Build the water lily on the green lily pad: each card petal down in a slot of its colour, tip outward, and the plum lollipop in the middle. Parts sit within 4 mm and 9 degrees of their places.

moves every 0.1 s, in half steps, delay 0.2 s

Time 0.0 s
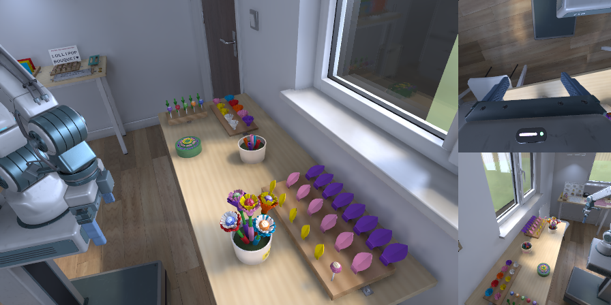C536 R425617355500600500481500598110e361511393

hold
B504500498
B514500494
B527500488
B541499482
B552499477
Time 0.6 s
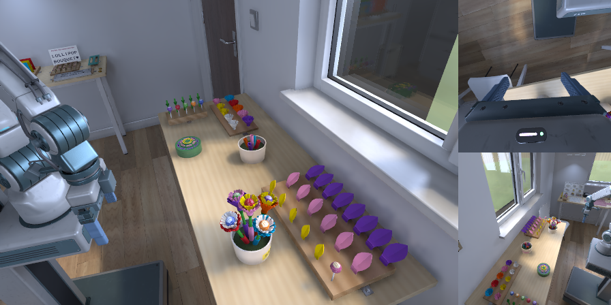C536 R428617355501600500482500598110e363511393

B560499474
B564498474
B565498472
R499500498 B563498474
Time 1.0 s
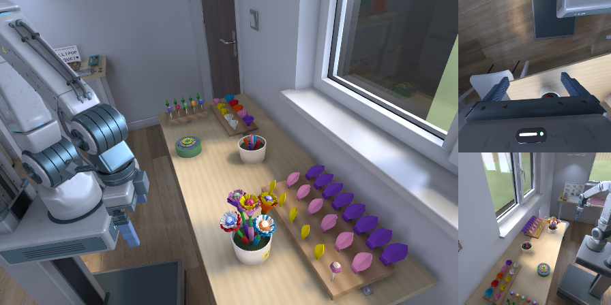C536 R447617353500600500488500599110e382511395

B557499478
B549499480
B538499484
R498500501 B526500489
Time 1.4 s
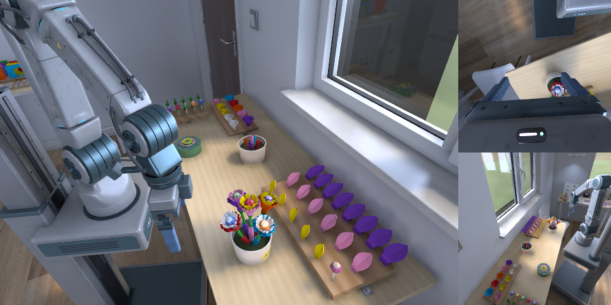C536 R469617348500600500496500600110e408511395

B512500496
hold
hold
hold
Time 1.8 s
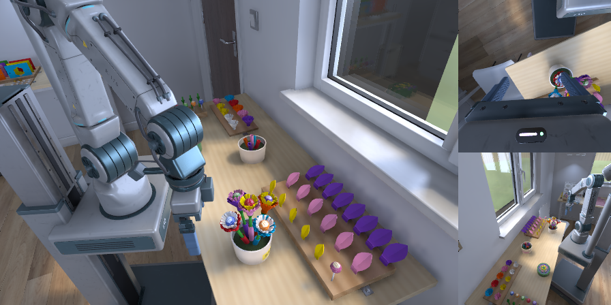C536 R477617347500600500498500600110e420511395

hold
hold
hold
R504504498500500500460
R509512496500500500460
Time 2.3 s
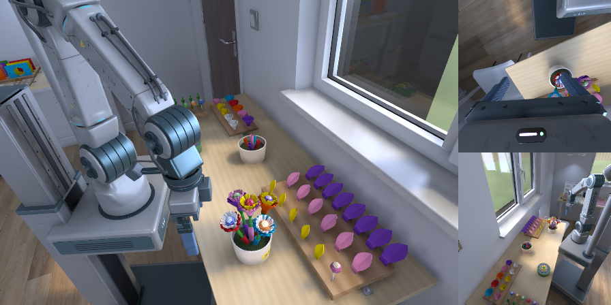C536 R476617347500600500498500600110e420511395

R531532486501500497460
R557554475502502495479
R591578463503502492500
R617590458503504488500
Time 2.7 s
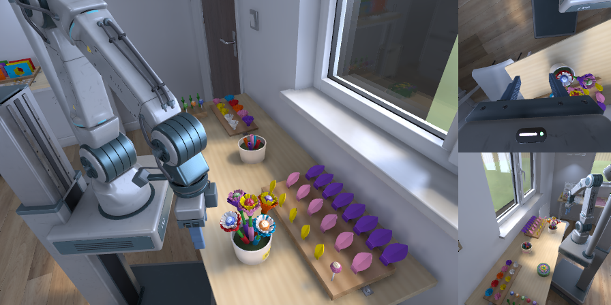C536 R479620346501600500498500600059e423512392

R633586460503504486500
R638572466503504486500
R638550477504504485500
R638530486504504485500
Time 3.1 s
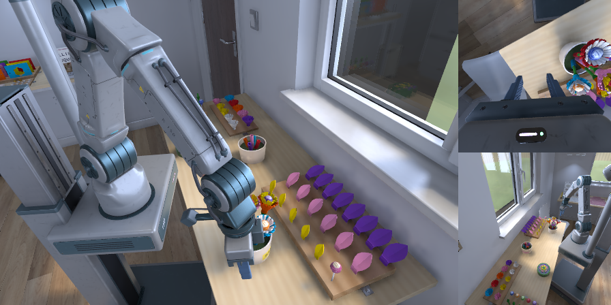C536 R504639337509600503501497600050e445519377

R638516497503502486500
R638512507502502484500
R637512519504504483500
R636512526504504483500
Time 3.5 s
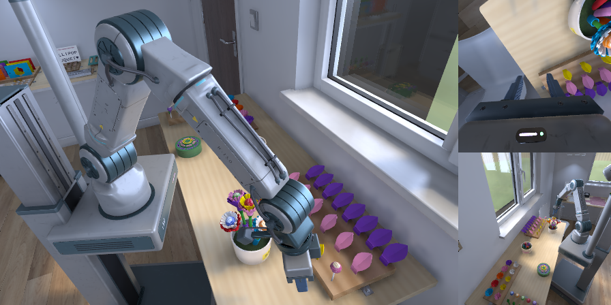C536 R533645335518598506503494600050e462531367

R633510536503504486500
R634510547503504486500
R632510558504504485500
R628512564504504483500
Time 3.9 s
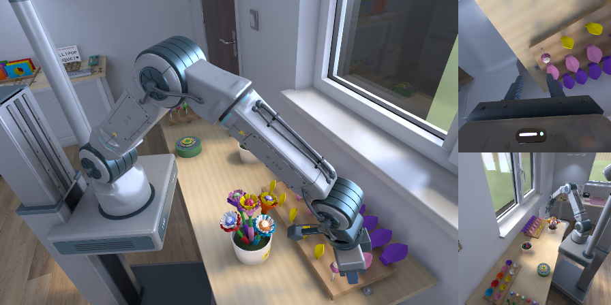C536 R560648341528596508505491599050e475542366

R615512563503502486500
R597514558502502488500
R568514542
R542516527500502496500
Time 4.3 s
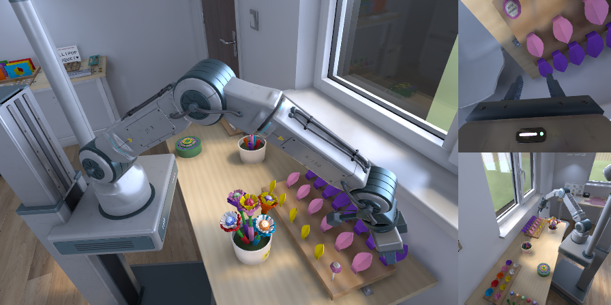C536 R585651353537593509506488599050e488554370

R523514512
R511512506
R504510500
R503506501
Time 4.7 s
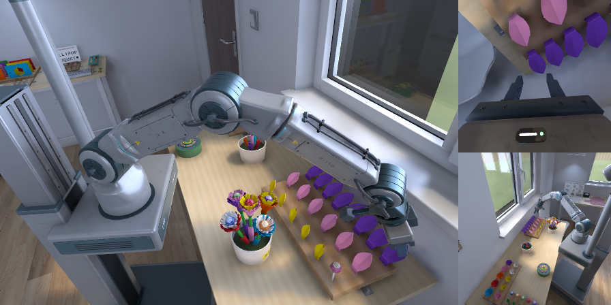C536 R593655358539592509507487599050e494562374

R502504499
hold
hold
hold
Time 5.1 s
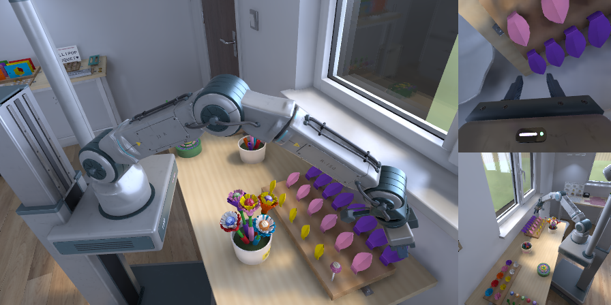C536 R593656358539592509507487599050e494563374

hold
R503504503
R507512506
R515528509501498497500
R521538513
R521542513
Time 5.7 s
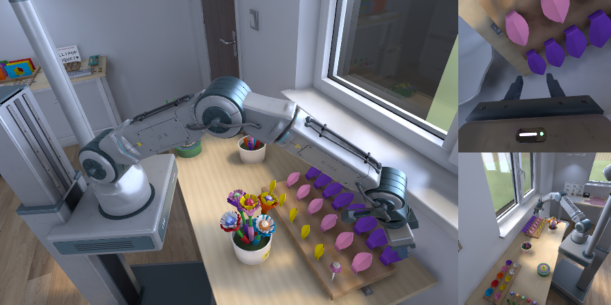C536 R594658359539591509507487599050e495564374

R519534514
R512522508
R506512504
hold
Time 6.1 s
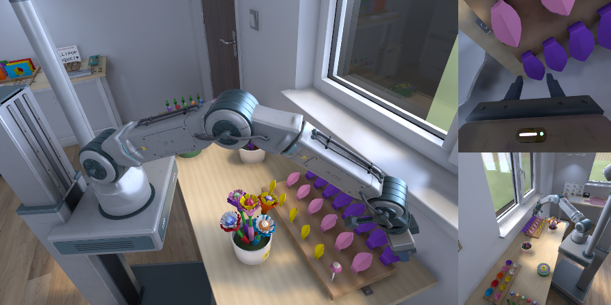C536 R598666362540591510506486599050e498571374

hold
R500500500
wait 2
R501502502
R503506501
R505514502501498502500
R510520502
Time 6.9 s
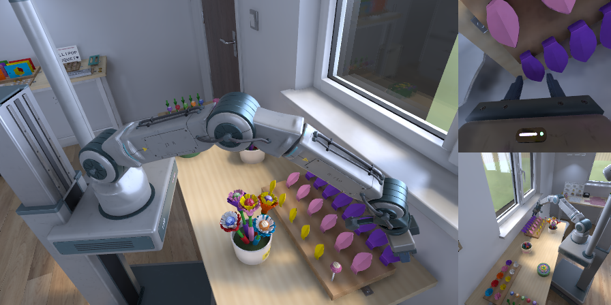C536 R599666362540591510506487599050e499573374

R510520502
R508520503
R504512500
R503508501
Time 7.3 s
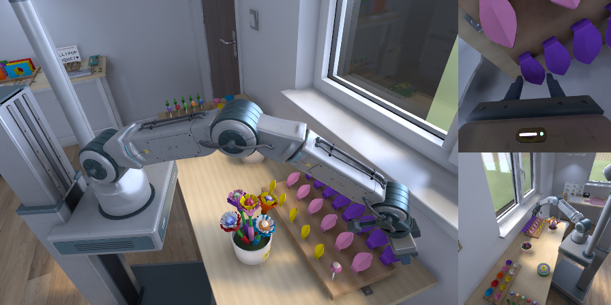C536 R600670362539591511505486599050e501577374

R502502499
hold
hold
hold
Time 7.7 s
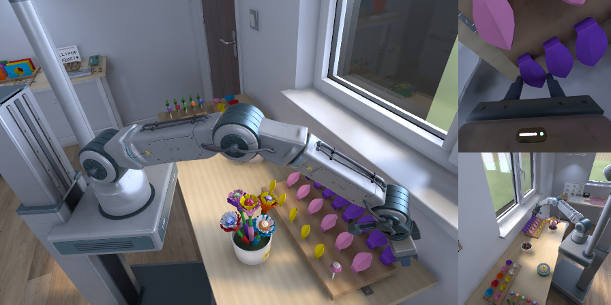C536 R601672363539591511505486599050e501579375

R500498500500500500494
hold
R500500500
hold
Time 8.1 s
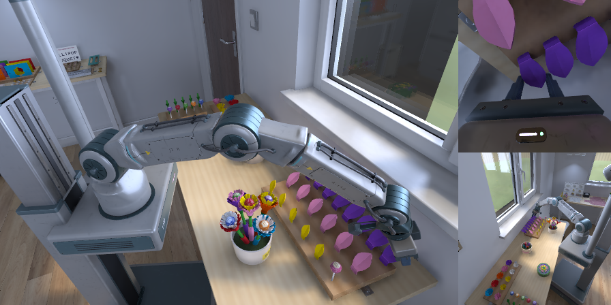C536 R601672363539591511505486599046e501579374

hold
hold
R500498500
R500494500
R500482500
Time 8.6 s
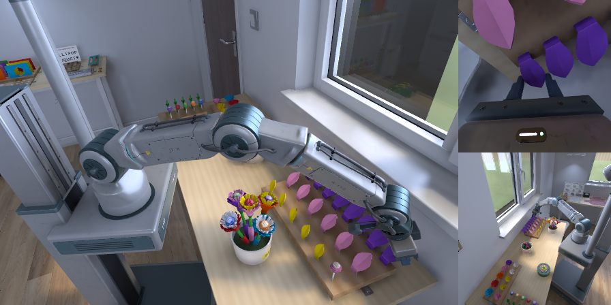C536 R601672363540591511505486599044e501579374

R498472501
R498478501
hold
hold
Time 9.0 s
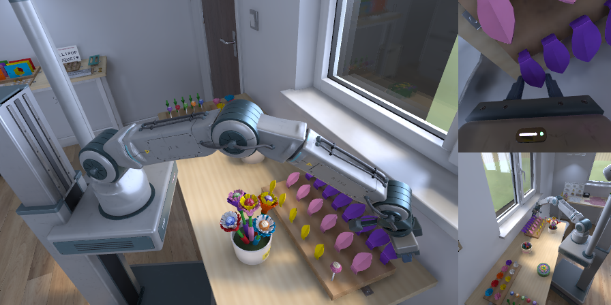C536 R601668363540591511505486599044e501577375

R492498497
R482494495
R474486490
R469480489
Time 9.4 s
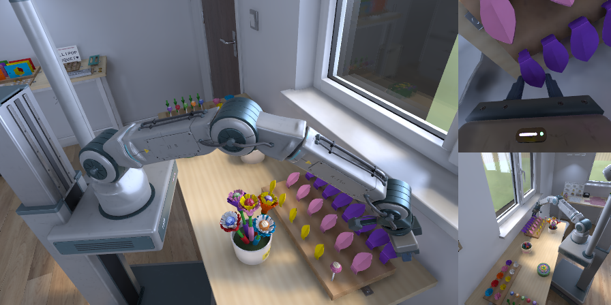C536 R601668363539591511505486599044e500576375

R477466492
R487454499
R489444509
R479440522
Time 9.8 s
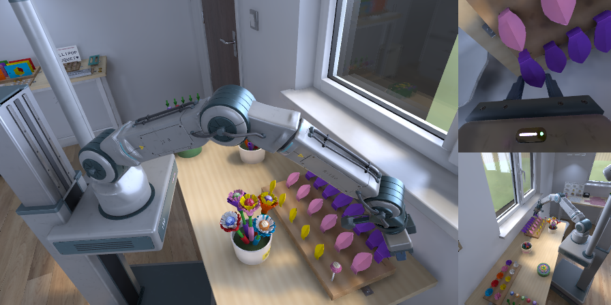C536 R595662361540591511505486599044e497568373

R459444546
R437454571
R420472592
R410486600
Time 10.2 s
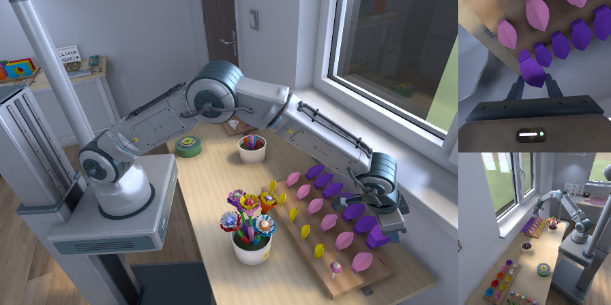C536 R589651367540591511505486599044e492557376

R408496603
R406498604501502502500
R405500607
R407502606
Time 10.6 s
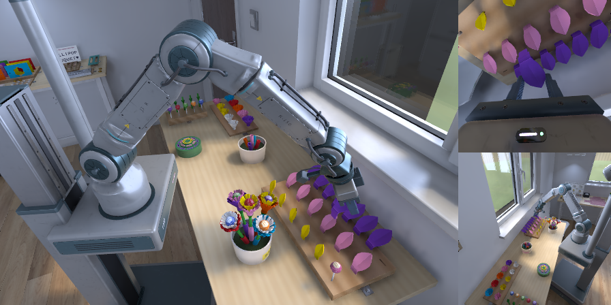C536 R571648388540591510505486599044e481540386

R407502606
R408500603
R406498604
R407500606
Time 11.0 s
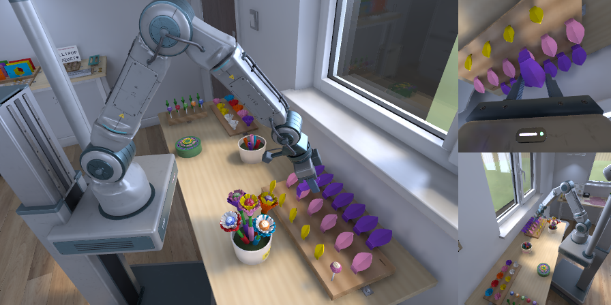C536 R551648410540591510506486599044e471530398

R407500606
R408500605498502501500
R409500603
R410500604
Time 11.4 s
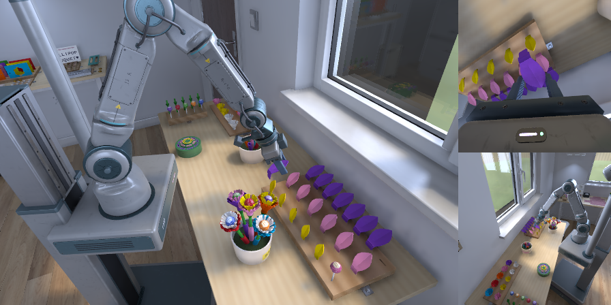C536 R531648432539591510506486599044e460524413

R411500602
R411498602e425498568
R408500605e422500562
R407500606
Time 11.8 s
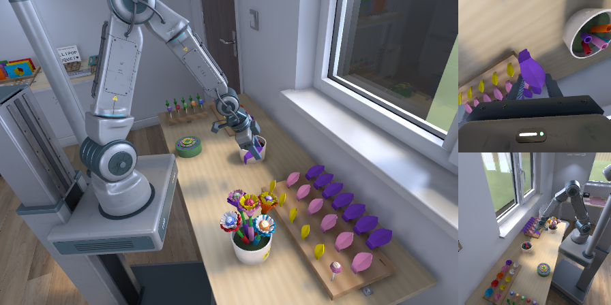C536 R513648452539592509507487599044e445521431

R405500609
R405500609
R407500608
R405500609
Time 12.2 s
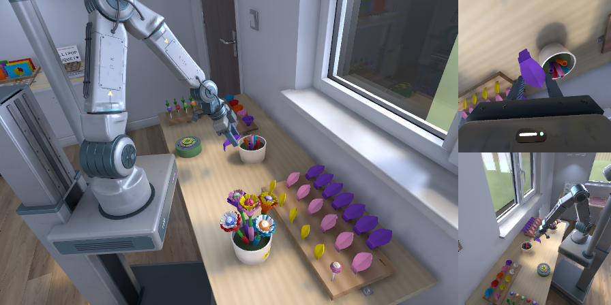C536 R494648474539592509507487599044e428522444

R405500609
R407500606
R412504599501502502500
R420510592
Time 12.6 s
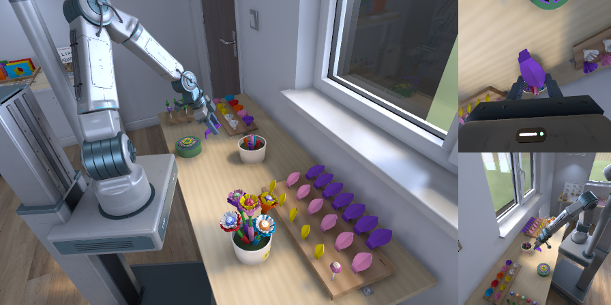C536 R477648493539592509507487599044e408527454

R437518571500500500500
R456522550
R478524525
R491522510
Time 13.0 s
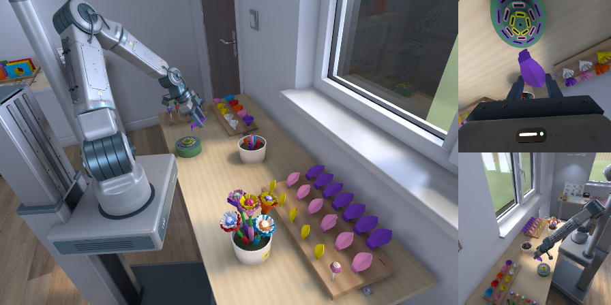C536 R459651513539592508508488599044e395535461

R498518501
R500512500
R500508500
hold
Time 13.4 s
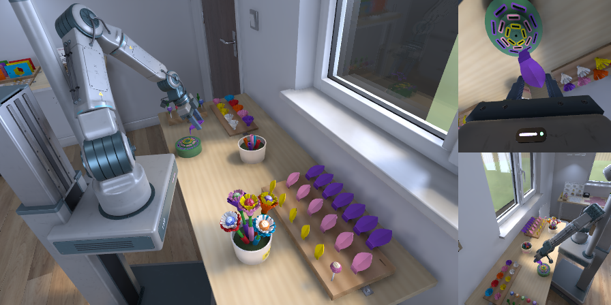C536 R457655515539592508508487599044e393538464

hold
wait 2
R504504500
R510510502
R519522505501498502500
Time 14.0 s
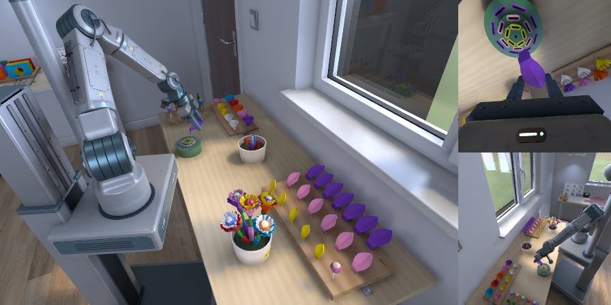C536 R457656515539592509508487599044e393539465

R527530508502498504500
R530530509
R525526507501498502500
R513518505
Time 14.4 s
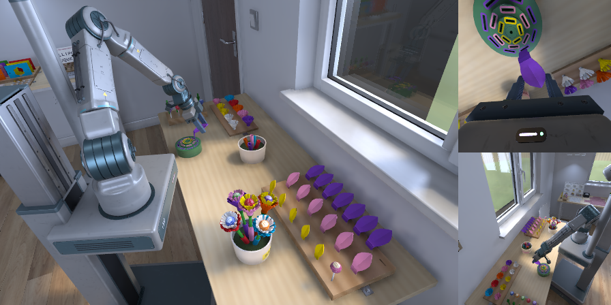C536 R461661517537592509507487599044e398541468

R510508502
R503504501
hold
hold
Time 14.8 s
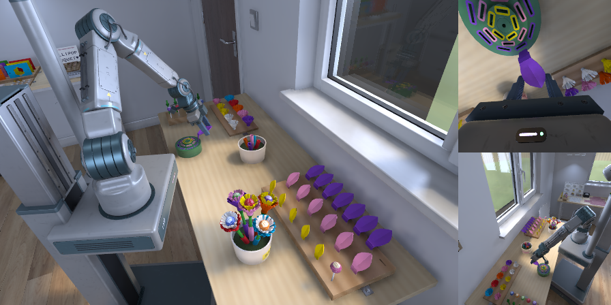C536 R464664518537592510507487599044e402543471

hold
R499500498501500502500
hold
R497502499
R496504500
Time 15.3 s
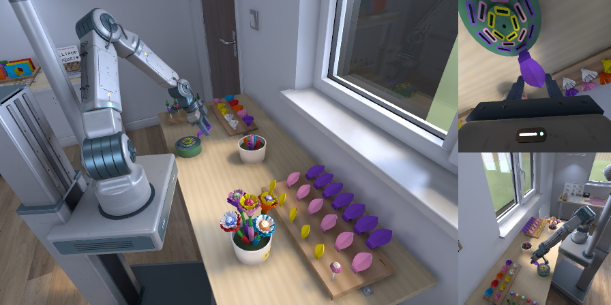C536 R464664518536593510507486599044e403543471

R495506498
R497508497
R497508499
R497510499
